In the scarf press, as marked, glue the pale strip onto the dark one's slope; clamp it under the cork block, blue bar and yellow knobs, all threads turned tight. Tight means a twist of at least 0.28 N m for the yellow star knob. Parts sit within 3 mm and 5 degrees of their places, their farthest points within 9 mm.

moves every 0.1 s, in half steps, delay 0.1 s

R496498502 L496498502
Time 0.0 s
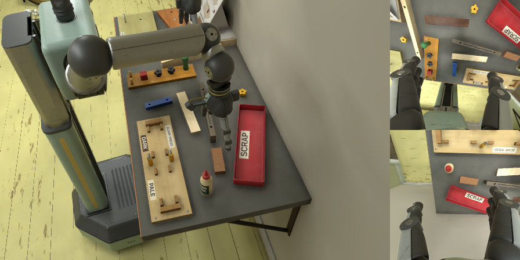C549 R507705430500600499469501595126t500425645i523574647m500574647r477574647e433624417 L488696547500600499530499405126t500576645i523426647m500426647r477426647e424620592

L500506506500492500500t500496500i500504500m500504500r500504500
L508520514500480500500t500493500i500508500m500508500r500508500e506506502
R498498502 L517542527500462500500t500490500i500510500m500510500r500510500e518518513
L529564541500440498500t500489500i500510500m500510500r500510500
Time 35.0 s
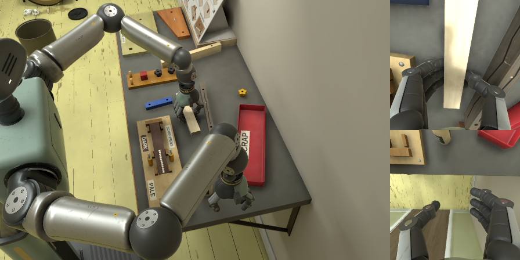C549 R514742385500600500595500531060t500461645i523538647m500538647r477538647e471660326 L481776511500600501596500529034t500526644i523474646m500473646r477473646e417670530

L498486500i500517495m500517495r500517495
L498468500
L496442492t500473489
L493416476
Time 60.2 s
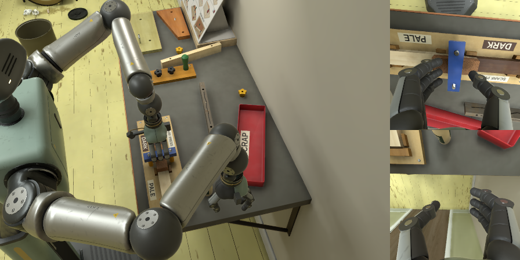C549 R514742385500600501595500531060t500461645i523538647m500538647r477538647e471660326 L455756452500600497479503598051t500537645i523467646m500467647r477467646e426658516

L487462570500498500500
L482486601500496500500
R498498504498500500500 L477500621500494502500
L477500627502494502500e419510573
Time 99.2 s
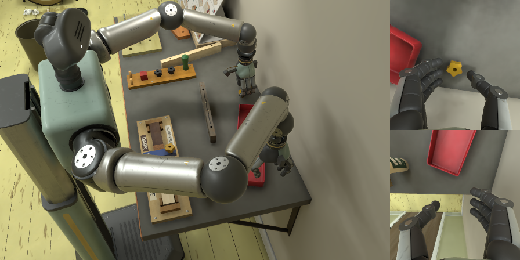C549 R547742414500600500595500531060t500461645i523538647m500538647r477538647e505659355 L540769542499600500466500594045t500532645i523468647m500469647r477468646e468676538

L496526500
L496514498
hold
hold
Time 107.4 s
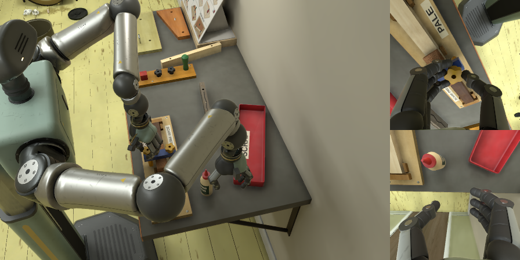C549 R515742404500600500595500531060t500461645i523538647m500538647r477538647e473660346 L445754449500600500408500539029t500522645i523486645m500475647r477485645e435654516

hold
L498502502500548500500e496488498
L498502504500594500500
L500502504500612500500
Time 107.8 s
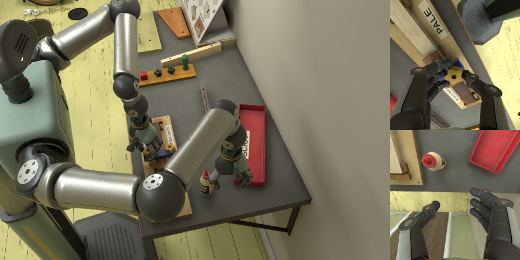C549 R515742405500600500595500531060t500461645i523538647m500538647r477538647e473660346 L445755449500600500414500551029t500522645i523486645m500476647r477485645e434653516

L500502504500614500500t500490497m500514496e494482496
L500502504500616500500r500501500
L502502504500616500500e492480492
L502502504500614500500m500515496
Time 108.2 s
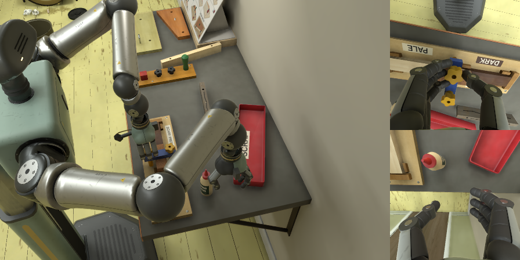C549 R515742404500600500595500531060t500461645i523538647m500538647r477538647e473660346 L445755449500600500479500598029t500522645i523486645m500476647r477485645e433649514

L502502502500614500500
L502502502500614500500e495480484
L502502502500616500500m500514496
L502502500500616498500
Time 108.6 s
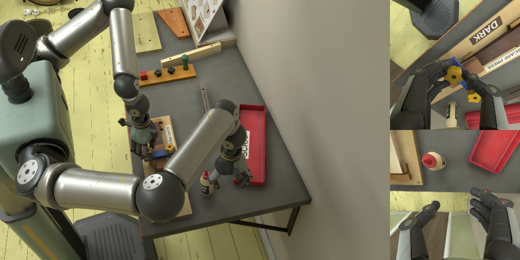C549 R515742404500600500595500531060t500461645i523538647m500538647r477538647e473660346 L445755449499600499559501581029t500522645i523486645m500476647r477486645e431644512

L502502500500614498500e493482480
L502500498502612500500t500492498m500513497
L500500498502614500500
L500502498500614500500e493482482
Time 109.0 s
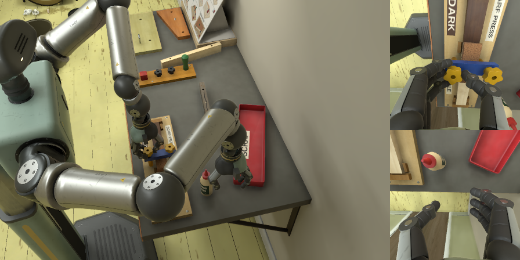C549 R515742405500600500595500531060t500461645i523538647m500538647r477538647e473660346 L446755449499600500600501510029t500521645i523486645m500475647r477486645e430640508

L498502498498614500500
L498502498500614500500t500494498r500499500e493480480
L496502498500614498500i500499500
L496502498500614498500t500495499m500513497e491480478
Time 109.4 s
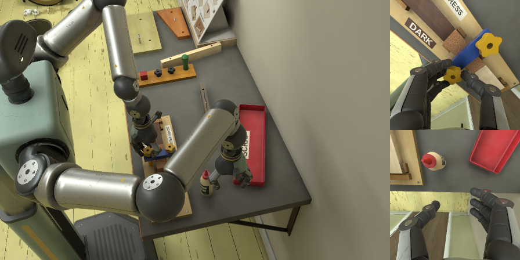C549 R515742404500600500595500531060t500461645i523538647m500538647r477538647e473660346 L446755448499600500574501432029t500521645i523486645m500474647r477486645e428636504

L496502500498614500500
L496502500500616500500t500494498m500515496e489480480
L496502500500616500500m500516496
L496502500500614500500
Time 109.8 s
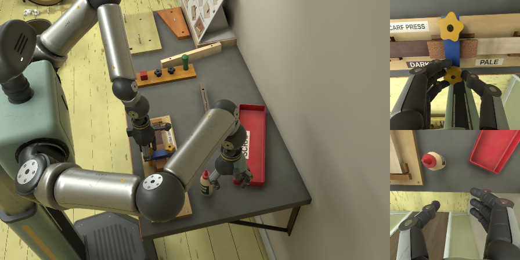C549 R515742404500600500595500531060t500461645i523538647m500538647r477538647e473660346 L445755448500600501499501400029t500521645i523485645m500475647r477485645e425631500

L496500502498614500500t500493498i500501500e487482479
L496500502498616500500t500491498m500516496r500501500
L496502502500616500500
L496498502500614500500t500490497
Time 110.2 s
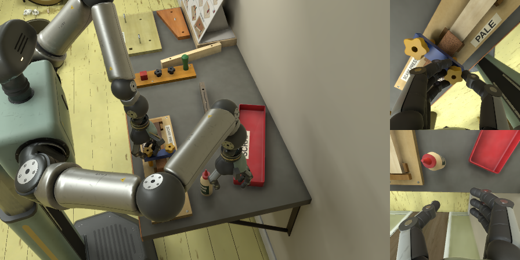C549 R515742404500600500595500531060t500461645i523538647m500538647r477538647e473660346 L445755448500600500424500435029t500522645i523486645m500475647r477485645e422627495

L496496502500606500500t500491497m500513497e485484481
L496498502498568500500t500492498r500499500
L496498502500524500500t500493498i500499500m500512497
L498498502500504500500
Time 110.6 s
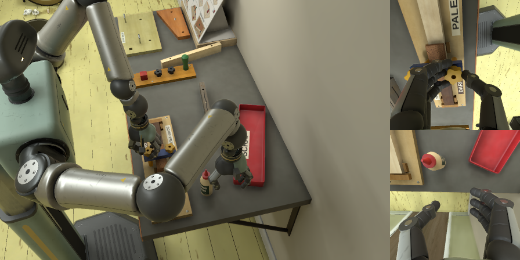C549 R515742404500600500595500531060t500461645i523538647m500538647r477538647e473660346 L445755449501600500400501499029t500522645i523486645m500475647r477486645e419624492

L498498500t500494498
Lm500514496
Lt500495498m500510497
L498498502500498500500t500498499m500503499
Lt500499500m500499500
